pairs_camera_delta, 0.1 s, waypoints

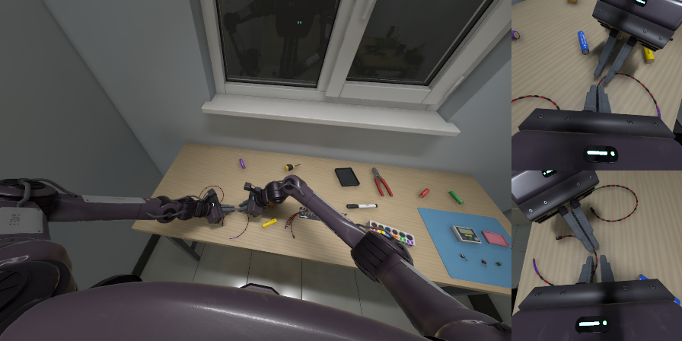R -64 166 758, -66 40 63, 14 -76 63, 12. L -106 170 757, 70 17 69, 40 71 -58, 2. Camera 710, 0 -63 -77

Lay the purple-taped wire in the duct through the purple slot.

R: position x=-1 y=+1 z=+1 rotation rx=+0.2 ry=+0.6 rz=+0.8 grip=-1 | L: position x=+0 y=+0 z=+0 grip=+1
